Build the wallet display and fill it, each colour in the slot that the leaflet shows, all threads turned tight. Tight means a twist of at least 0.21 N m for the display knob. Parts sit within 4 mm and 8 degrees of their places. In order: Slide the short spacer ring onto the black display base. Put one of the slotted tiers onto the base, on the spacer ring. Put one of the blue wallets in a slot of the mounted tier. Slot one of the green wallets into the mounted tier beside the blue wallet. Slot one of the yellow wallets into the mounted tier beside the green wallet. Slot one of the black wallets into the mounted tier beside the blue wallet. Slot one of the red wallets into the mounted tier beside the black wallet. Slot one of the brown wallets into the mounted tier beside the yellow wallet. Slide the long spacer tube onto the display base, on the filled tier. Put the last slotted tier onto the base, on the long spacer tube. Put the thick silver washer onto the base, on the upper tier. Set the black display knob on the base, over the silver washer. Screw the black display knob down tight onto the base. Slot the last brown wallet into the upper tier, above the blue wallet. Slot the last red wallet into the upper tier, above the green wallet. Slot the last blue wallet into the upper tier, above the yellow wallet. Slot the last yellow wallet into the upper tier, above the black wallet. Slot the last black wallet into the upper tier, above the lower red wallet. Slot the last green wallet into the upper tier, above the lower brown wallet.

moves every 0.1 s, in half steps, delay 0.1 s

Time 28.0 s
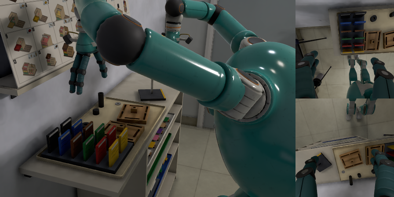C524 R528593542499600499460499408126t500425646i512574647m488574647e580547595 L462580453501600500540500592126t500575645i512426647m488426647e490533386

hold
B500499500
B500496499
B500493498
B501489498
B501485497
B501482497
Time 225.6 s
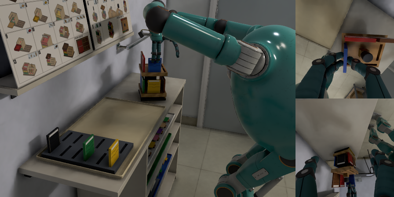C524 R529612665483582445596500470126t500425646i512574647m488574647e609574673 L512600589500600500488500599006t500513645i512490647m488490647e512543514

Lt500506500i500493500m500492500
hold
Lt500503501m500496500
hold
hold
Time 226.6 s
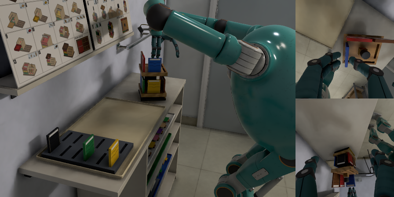C524 R529612665483582445596500470126t500425646i512574647m488574647e609574673 L511593586501600499486501599020t500519645i512482647m488482646e513540513

L454510395486476492500e494502424
L452520381486472492500
L455522379488472494500
L459528379488472494500
L463532377490470496500
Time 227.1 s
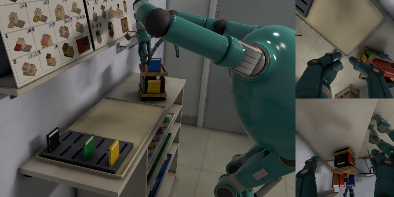C524 R529611665483582445596500470126t500425646i512574647m488574647e609574673 L499596556509599489463513592020t500519645i512482647m488482646e511542492

L465532377492470498500e520510406
L469534377492470502500
L471536379494470504500
L469538377496470506500
L469538377496470508500
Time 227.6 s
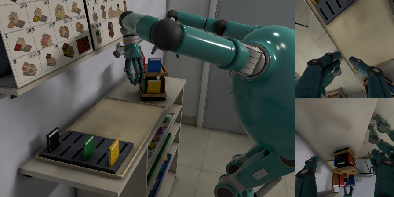C524 R529612665483582445595500470126t500425646i512574647m488574647e609574673 L491606522513598487439518577020t500519645i512482647m488482646e517546467

L469538379496472510500
L469538377498472512500
L473538377498470510500
L475536377496470510500
L477536375494470512500
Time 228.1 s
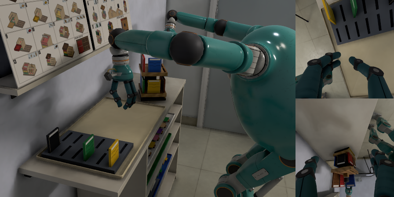C524 R529612665483582445595500470126t500425646i512574647m488574647e609574673 L483617488508599487418514556020t500519645i512482647m488482646e530551446

L481534376494470512500
L485530376494470512500
L488528390494474512500
L492526412494480510500e528506479
L497518446496488506500
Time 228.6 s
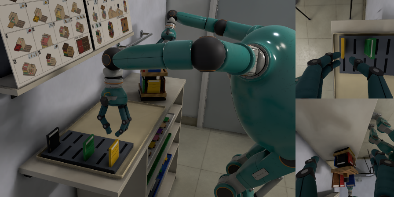C524 R529612665483582445596500470126t500425646i512574647m488574647e609574673 L479625456502598483405507532020t500519645i512482647m488482646e542552435

L498506478
L500502494
hold
hold
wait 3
L500514502
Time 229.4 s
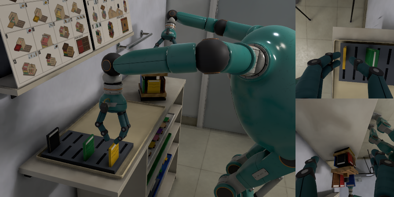C524 R529612665483582445596500470126t500425646i512574647m488574647e609574673 L478627451500598482404506528020t500519645i512482647m488482646e544552433

L502526500498500498500
L502530498
L500528498t500496500i500504500m500504500
L500520498t500495500i500505500m500505500
L500512498t500495500i500505500
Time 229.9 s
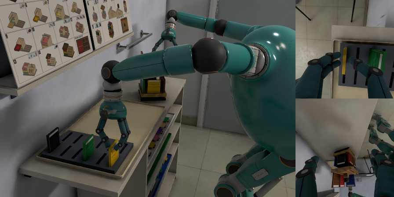C524 R529612665483582445596500470126t500425646i512574647m488574647e609574673 L478633451501598481404507528016t500517645i512484647m488484646e543553435

Lt500495500i500505500m500505500
Lt500495500i500505500m500505500
Lt500495500i500505500m500505500
Lt500499500i500501500m500501500
Lt500494497i500504498m500504498
Lt500489494i500509496m500508496
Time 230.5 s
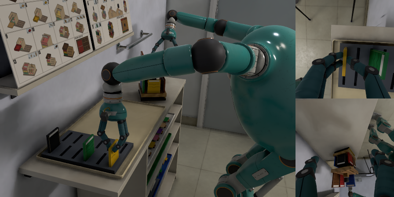C524 R529612665483582445596500470126t500425646i512574647m488574647e609574673 L478634450501598481404507528005t500512646i512489647m488489647e542553435

Lt500485492i500512494m500511494
Lt500486493m500511495
hold
L500494500
L500486502
